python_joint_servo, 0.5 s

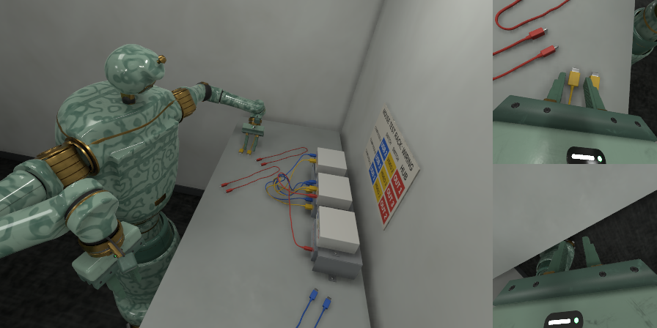R joints 129 77 -96 120 141 -121 86, 423 -363 252, 17 0 -98, 0 -100 0, 30. L joints 128 117 -128 91 147 -101 -71, 272 529 27, 15 -60 -79, -97 -25 0, 35. Torso joints 271. Base. Camera 736 -525 793, -33 73 -60, 89 46 7
right.servo_j([2.248, 1.341, -1.680, 2.102, 2.462, -2.119, 1.499])
right.gripper.move(0.030)
left.servo_j([2.238, 2.035, -2.238, 1.590, 2.564, -1.763, -1.232])
left.gripper.move(0.035)
torso.move(0.271)
base.move(0.000, 0.000, 0.000)

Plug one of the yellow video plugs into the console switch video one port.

left.servo_j([2.251, 2.033, -2.273, 1.577, 2.549, -1.738, -1.260])
